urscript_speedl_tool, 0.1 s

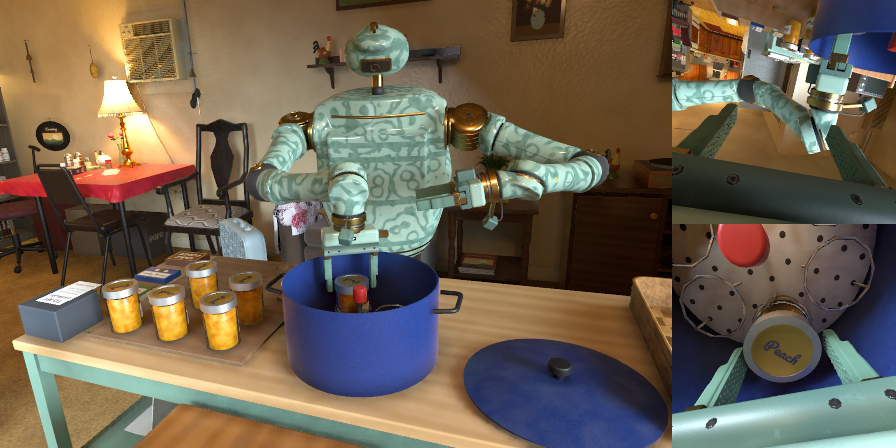R 12 397 907, -1 100 3, -99 0 -13, 80. L 169 238 965, -97 17 14, -15 -1 -99, 96. Base. Camera 1282, -1 28 96, 100 5 0

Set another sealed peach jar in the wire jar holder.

speedl(in_tool([0.002, 0.001, -0.035, 0.00, 0.00, 0.00]), a=5) # right
rq_move(68) # right
speedl(in_tool([0.000, 0.000, 0.000, 0.00, 0.00, 0.00]), a=5) # left
rq_move(32) # left
set_base([0.000, 0.000, 0.00])
